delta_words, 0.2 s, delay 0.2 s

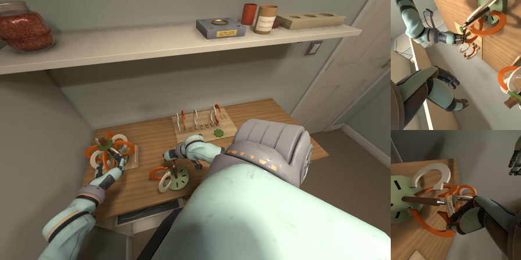R -108 584 353, -11 82 56, -97 4 -25, 2, tips 13 29 105, 18 43 106, 4 44 106. L -292 445 241, -55 25 79, -82 -2 -57, 35, tips 12 -15 104, 18 -63 105, 3 -63 105. Base. Head -57 49. Camera 750, 0 76 65, 100 0 0

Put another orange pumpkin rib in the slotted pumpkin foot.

R down 4 close 2t502512497i500496498m500497498 L right 0 tipaway 0 open 1t500500500i500500500 B500500500
